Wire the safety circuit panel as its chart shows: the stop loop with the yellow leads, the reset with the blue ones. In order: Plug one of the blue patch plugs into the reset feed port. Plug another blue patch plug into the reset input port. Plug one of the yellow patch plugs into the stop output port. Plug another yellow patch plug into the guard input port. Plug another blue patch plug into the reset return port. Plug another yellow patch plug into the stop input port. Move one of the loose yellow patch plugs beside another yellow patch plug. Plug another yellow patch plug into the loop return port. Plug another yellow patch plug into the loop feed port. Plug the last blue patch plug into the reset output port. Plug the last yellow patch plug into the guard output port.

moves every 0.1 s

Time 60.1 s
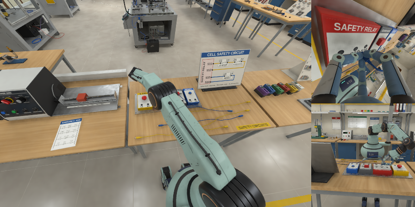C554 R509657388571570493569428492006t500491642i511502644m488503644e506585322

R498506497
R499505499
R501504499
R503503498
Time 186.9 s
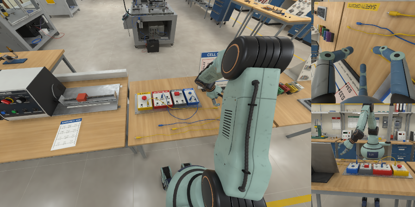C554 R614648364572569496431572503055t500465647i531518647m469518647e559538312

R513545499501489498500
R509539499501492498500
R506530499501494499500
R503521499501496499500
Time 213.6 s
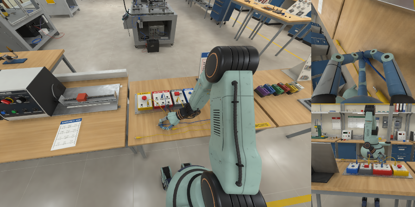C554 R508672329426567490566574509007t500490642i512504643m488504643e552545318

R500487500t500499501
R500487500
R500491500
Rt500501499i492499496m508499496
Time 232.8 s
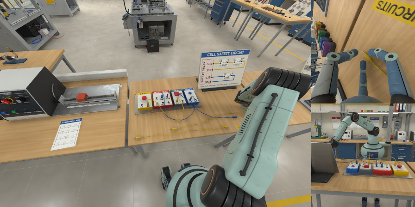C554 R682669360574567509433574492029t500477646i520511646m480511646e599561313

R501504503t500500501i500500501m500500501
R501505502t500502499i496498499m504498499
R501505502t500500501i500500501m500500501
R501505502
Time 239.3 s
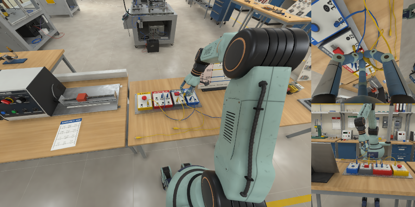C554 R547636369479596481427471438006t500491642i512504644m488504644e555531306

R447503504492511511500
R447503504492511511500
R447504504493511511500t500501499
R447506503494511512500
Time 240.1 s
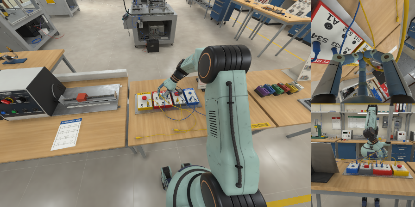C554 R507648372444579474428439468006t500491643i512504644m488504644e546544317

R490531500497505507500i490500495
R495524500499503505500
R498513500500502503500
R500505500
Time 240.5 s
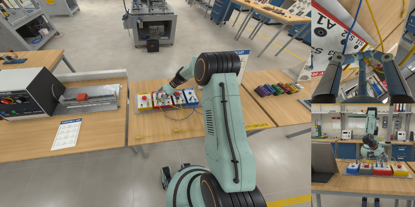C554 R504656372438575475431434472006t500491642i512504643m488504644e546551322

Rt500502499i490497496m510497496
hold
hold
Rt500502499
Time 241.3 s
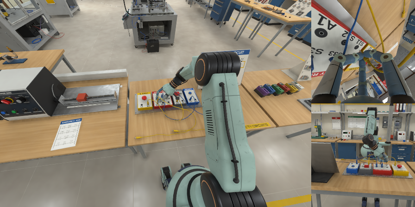C554 R504656372438575475431434472005t500493643i512503644m488504644e546551322

Rt500503499i488497495m512496495
R500500500500500499500
R500502500501500496500
R500504500502500495500t500504498m512496494
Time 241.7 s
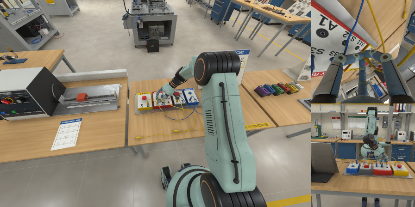C554 R504657372441577476428437471005t500493643i512503645m489504645e546551322

R500504500501500496500i487496494
R501504500
R499504501
R497504501
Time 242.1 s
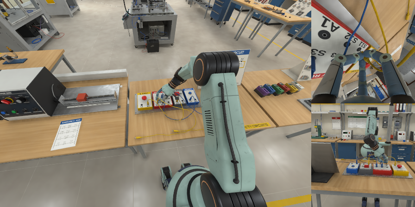C554 R504658372443579476427438471004t500494643i511503645m489504645e545551322

R497503500
R497502500
R498502500
R500503500
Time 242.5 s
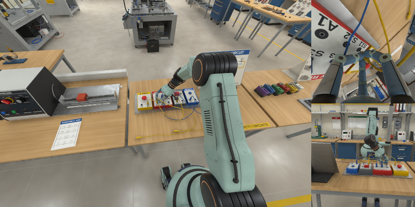C554 R503659372443579477427438471004t500494643i511503645m489504645e544552322

R500504500
R500504500m513495494
hold
R499502500
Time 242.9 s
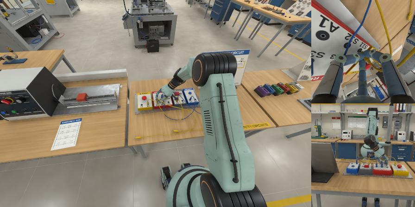C554 R504660372443579477427438471003t500494643i511503645m489504645e544552323

hold
hold
R501502500
R502502501t500505498i485495492m514494492
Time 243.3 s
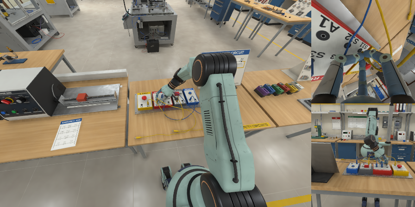C554 R504660372443579477427438471003t500494643i511503645m489504645e544552323

R502504501m515494492
R502506500
R502507500t500504498i485495492
R502508501m515494492
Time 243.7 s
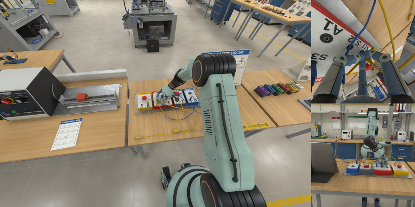C554 R505662373443579477427438471001t500496642i510503645m490504645e545553323

Rt500504498
hold
Ri485495492m514494492
hold
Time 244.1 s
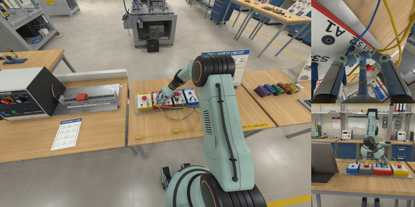C554 R505663373443579476427438471000t500496642i508503645m492504645e545554324

Rt500497504i498501502m502500502
Ri498500502
Rt500498503m503499501
Rt500502501i494498499m506497499
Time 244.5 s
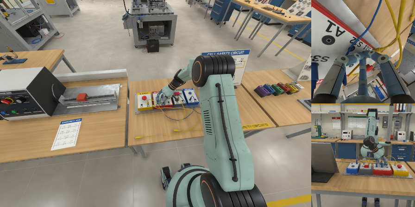C554 R505663373443579477427439471001t500494646i509504648m491504648e545554324

Rt500503501i493497499m507497499
Rt500503501i492497499m508497499
Rt500505500i491496498m509496498
Rt500506497i489495494m511494494
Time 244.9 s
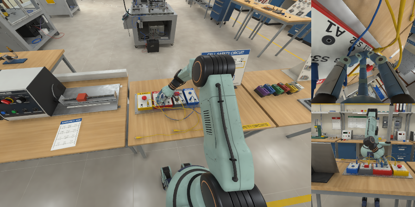C554 R505663373443579477427439471000t500495648i508504650m492504650e545554324

Rt500512494i482490489m518490489
Rt500517490i476487483m524486483
Ri477487484
hold
hold
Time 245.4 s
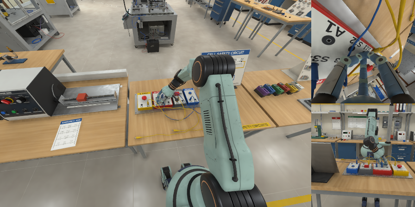C554 R505663373443579477427439471000t500497647i506505649m494505650e545554324

Rt500515491
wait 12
R502490501
R505478501500501500500
R505467499501504498500
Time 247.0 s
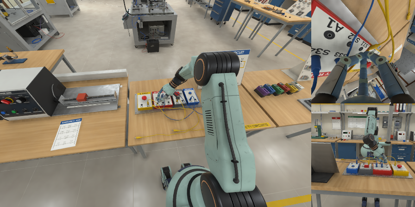C554 R506656373443579478426439472000t500497647i506505649m494505650e546551322

R502461495501509497500t500513493i481488487m520488487
R500460490501515494500t500514492i479487486m521487485
R500465486502521492500i479487485m522486485
R501477485501525491500t500509494i484490489m516489489
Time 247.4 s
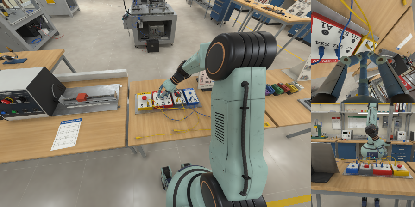C554 R507641369447585494416447491000t500497647i506505649m494505650e545534309

R503488485500526490500t500501497i493496494m507495494
R504496485499526489500t500489499i505503497m495503497
R504498485498527489500t500495499i502501498m498501497
R504499486497527489500t500489500i507505499m492505499
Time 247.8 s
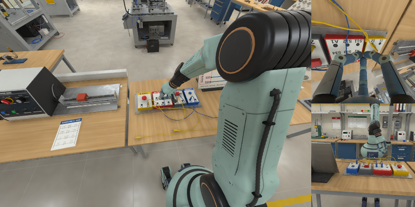C554 R509639363463592511412461527005t500490646i509506647m491505646e543522295

R504499487497526490500m494504500
R504500487496526491500t500492500i507504500m493504500
R504500487494527491500t500494500i506503500m495503500
R504501487493527492500m496502500
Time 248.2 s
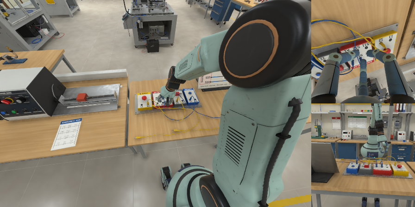C554 R511639357482597515425476562023t500480646i516510647m484510647e541518288

R504502487492527492500t500497501i504501500m496502500
R504505487492527493500
R505509488491527494500t500498500i502501500
R504514489492524495500
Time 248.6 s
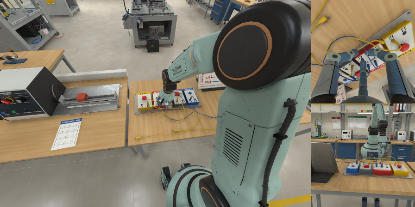C554 R514642352496600507453492588029t500478647i519511647m481511647e538518288

R504516492493520497500t500499500m499500500
R503515493494515498500
R502513495496510499500
R501508497498506499500
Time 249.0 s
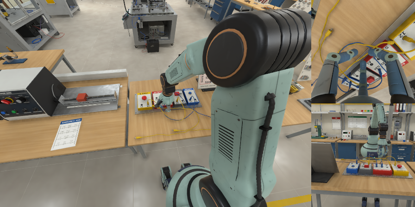C554 R515649349500600500472500596030t500477647i520511647m480511647e536522293

hold
hold
R504504507
R509508514
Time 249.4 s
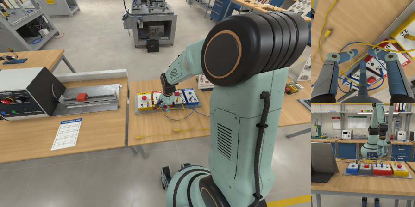C554 R517650351500600500473500596030t500477647i520511647m480511647e536523294

R509513514
R506515510
R503515505
R501513502
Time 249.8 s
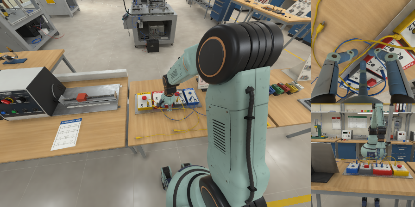C554 R519656354500600500473500596030t500477647i520511647m480511647e536527300

R500508500
hold
hold
Rt500505500i496498500m504498500
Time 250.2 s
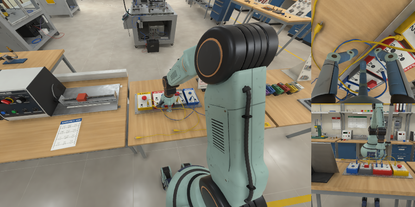C554 R519657354500600500473500596030t500477647i520511647m480511647e536528301

hold
Rt500505500i496497500m504498500
Rt500505500i496497500m504497500
Rt500505500i496497500m504497500
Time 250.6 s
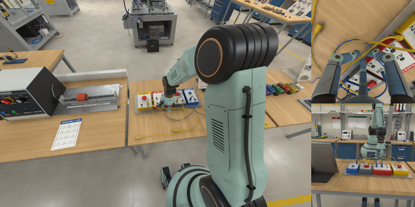C554 R519657354500600500473500596018t500484647i515508647m485509647e536528301

Rt500505500i495498500m504497500
Rt500505500i495498500m505498500
Rt500505500i495497500m505498500
Rt500505500i495497500m505498500
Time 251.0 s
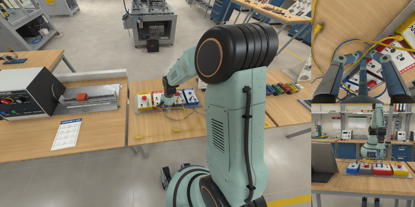C554 R519657354500600500473500596007t500490647i510506647m490506647e536528301

Rt500506500i495496500m505497500
Rt500506499i494496499m505497499
Rt500507499i493496498m505497499
Rt500507499i492495498m506496499
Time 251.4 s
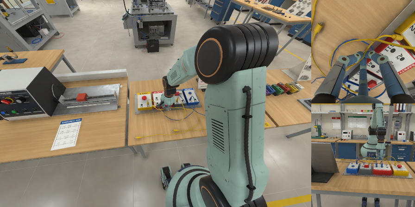C554 R519657354500600500473500596001t500493648i508505649m492505648e536528301

Rt500502499i496498498m504497499
Rt500508496i489493494m509494495
Rt500514492i482489488m516490489
Rt500518490i478487485m520488486
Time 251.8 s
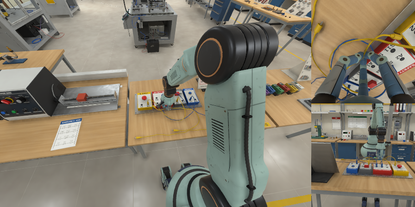C554 R519657354500600500473500596000t500495647i505505648m494505648e536528301

hold
hold
hold
R508496497
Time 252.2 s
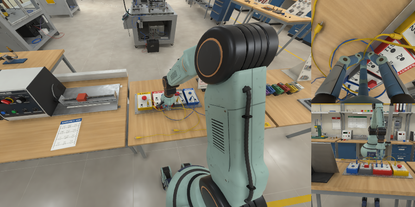C554 R519657354500600500473500596000t500495647i505505648m494505648e536528301

R517492495
R521490494
R523490493
R523489493
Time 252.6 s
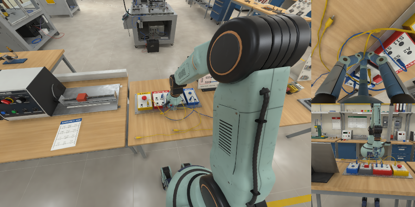C554 R528653351500600500473500596000t500495647i505505648m494505648e540524297

R523489493
R522488493
R520486492
R517483490
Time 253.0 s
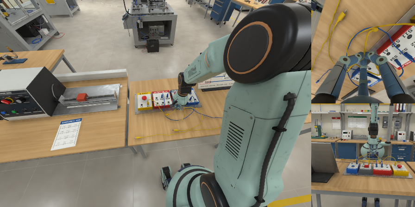C554 R537647348500600500473499596000t500495647i505505648m494505648e544520291

R513481489
R510479488
R507478488
R506477488
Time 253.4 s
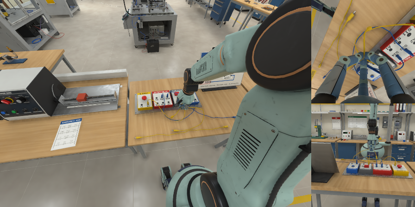C554 R541638343500600501473499596000t500495647i505505648m494505648e547514282

R505478487
R504481489
R503485492
R502492496
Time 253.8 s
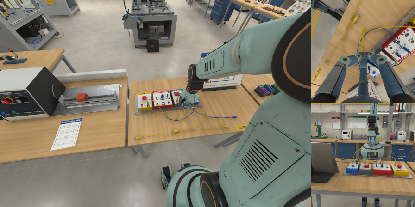C554 R543630339500600501473499596000t500496647i505505648m494505648e548510274

hold
hold
hold
hold
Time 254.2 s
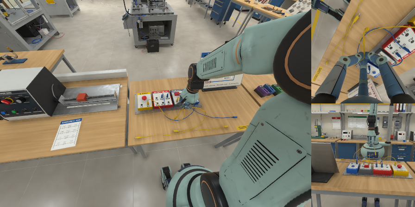C554 R543630339500600500473500596000t500496647i505505648m494505648e548510273

hold
hold
hold
hold
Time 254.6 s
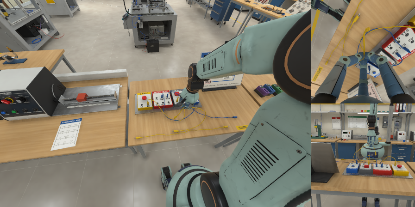C554 R543630339500600500473500596000t500496647i505505648m494505648e548510273

hold
R490502497
R479504495
R471506493500501500500
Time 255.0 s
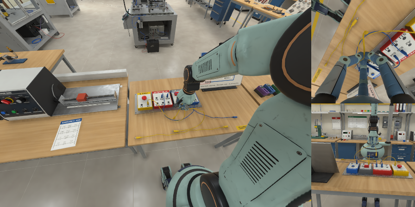C554 R537631337500600500473500596000t500496647i505505648m494505648e547510273

R469507493500502500500
R468507492
R468507492500501501500
R468507492500502501500
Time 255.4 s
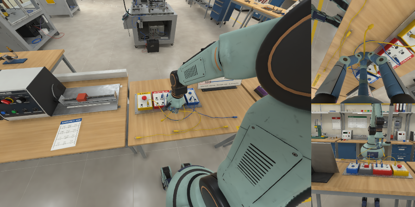C554 R524634334501600500475500597000t500496647i505505648m494505648e543511274

R469507492
R471509493500501501500
R473512493500502501500
R480517494499502501500
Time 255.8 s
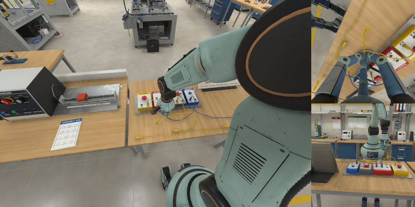C554 R512639331501600500478500598000t500496647i505505648m494505648e539513277

R487521495499502501500
R494522497
R500521498501501500500
R504522498501501500500
